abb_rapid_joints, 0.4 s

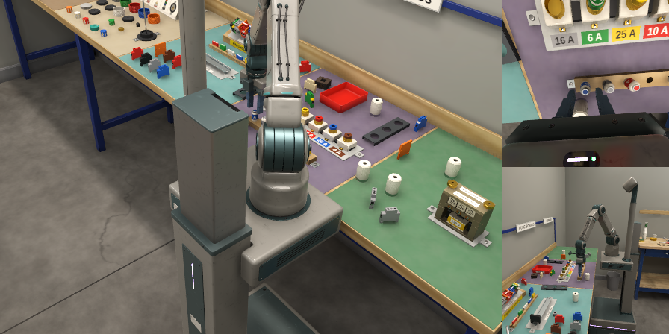R joints -51 35 7 108 -7 37 62, 332 408 71, 0 0 -100, 1 -100 0, 38. Torso joints 531. Base. Camera -638 -688 968, 52 59 -62, 77 -64 3
MoveAbsJ [-50.8,35.1,7.1,108.0,-6.6,37.0,61.6], vmax, fine, tool0;
g_MoveTo 38.4;
Set_torso [530.8];
Set_base [0.0,0.0,0.0];

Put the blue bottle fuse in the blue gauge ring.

MoveAbsJ [-51.3,38.5,6.4,108.4,-7.2,33.1,61.9], vmax, fine, tool0;
Set_base [-0.1,0.0,0.0];
